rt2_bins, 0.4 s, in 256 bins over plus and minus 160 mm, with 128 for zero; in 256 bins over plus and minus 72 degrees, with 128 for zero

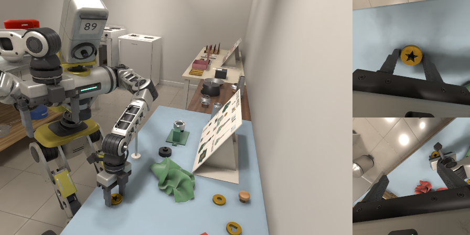R 375 -277 315, 0 0 -100, 0 100 0, 110. L 445 -140 16, 0 0 -100, -12 99 0, 54. Base. Camera 955 -539 633, -53 73 -43, 78 62 9

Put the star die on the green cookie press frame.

0 128 128 128 128 128 128 0 128 130 134 128 128 128 169 128 128 128
